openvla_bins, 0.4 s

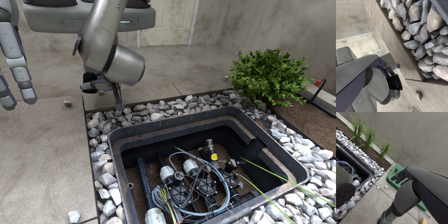R -224 -57 270, -11 77 63, 50 59 -63, 106, tips 16 -12 136, 28 115 137, 5 116 138, -18 116 134. L -249 -86 587, -91 14 38, -34 28 -90, 37, tips 16 -23 137, 25 -77 138, 6 -77 138, -11 -28 70. Camera 967, 11 -77 -63

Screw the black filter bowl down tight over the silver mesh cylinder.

128 128 128 128 128 128 255 128 128 128 128 128 128 128 128 128 128 128 128 95 133 110 142 79 103 54 128 128 128 128 128 128 128 128 128 128 128 128
